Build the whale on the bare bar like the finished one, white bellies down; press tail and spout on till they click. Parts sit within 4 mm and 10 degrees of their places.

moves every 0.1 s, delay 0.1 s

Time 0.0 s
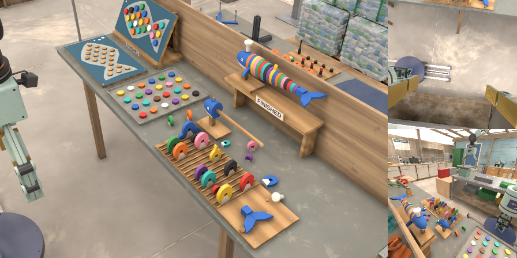C540 R407656403500600500558500418176e328514469

hold
B500498502
B500491506
B500482513
B500472519
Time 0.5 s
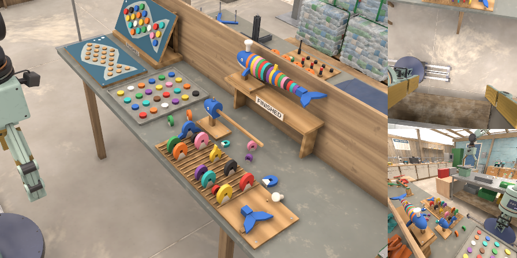C540 R409656403500600500558500419176e329514468

B500463526
B499455531
B498448537
B496442541
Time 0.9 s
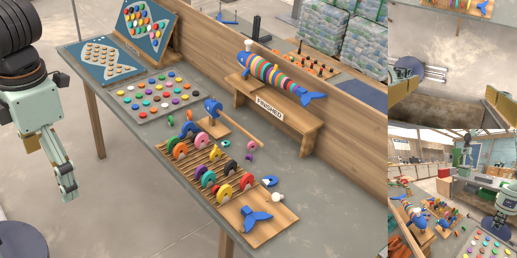C540 R426656401500600500565500424176e339514461

B494437544
B492433547
B489430549
B486429550
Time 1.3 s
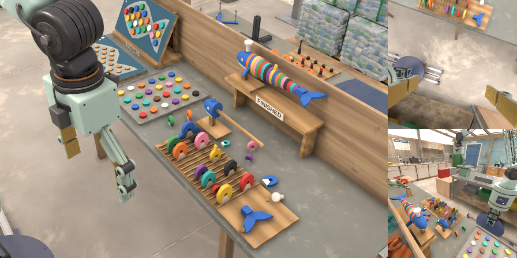C540 R453656399500600499574500433176e359514449

B484430549
B482433548
B481436546
B480441544
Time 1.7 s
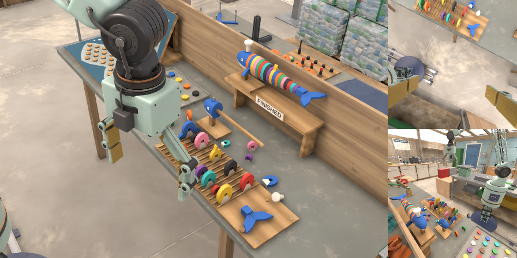C540 R478656399500600499583500444176e379514435

B480447540
B480454536
B482461530
B485468525
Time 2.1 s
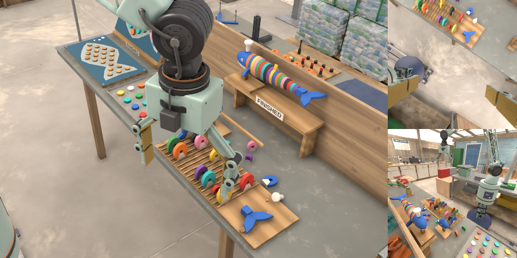C540 R497656399500600500588500453176e395514424

B489476518
B492485512
hold
hold
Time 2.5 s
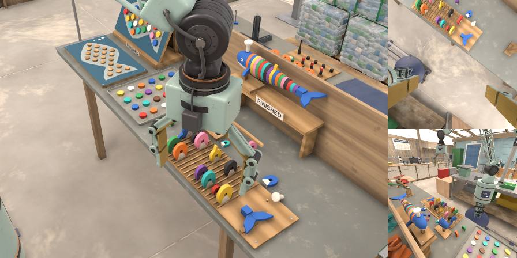C540 R504656399499600500590500457176e403514418

hold
hold
hold
hold
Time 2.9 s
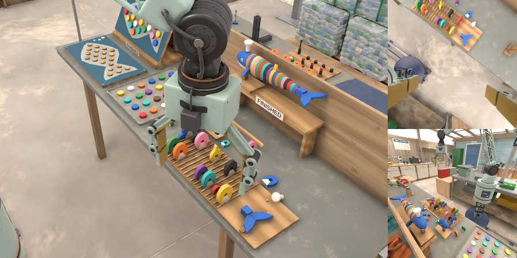C540 R503656400500600500590500457176e402514418

R498509515500505500460
R496518531500511500460
R495526544500516500460
R495527546500518500460
